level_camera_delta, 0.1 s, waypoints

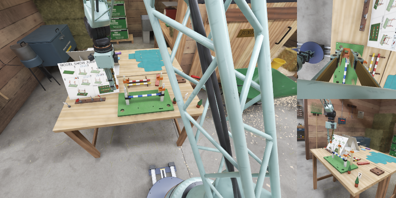R -230 506 572, -2 100 0, -12 0 99, 25. Base. Camera 754, 0 75 66, 100 0 0

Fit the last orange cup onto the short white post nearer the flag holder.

R558494522500499498491 B500500500
